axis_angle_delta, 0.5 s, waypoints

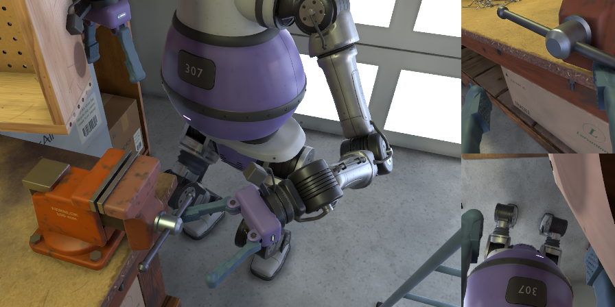R 443 42 1067, 0 0 -100, 0 -100 0, 100. L 603 346 942, 87 -47 -14, -46 -88 13, 100. Camera 895 609 1475, -61 -42 -67, -57 82 0

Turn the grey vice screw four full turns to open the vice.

right position: 0.0 0.0 0.0; rotation: 0.13 -0.98 0.13 0.1
left position: 2.4 0.8 6.9; rotation: -0.03 -0.56 -0.83 0.3; gripper: 10.0
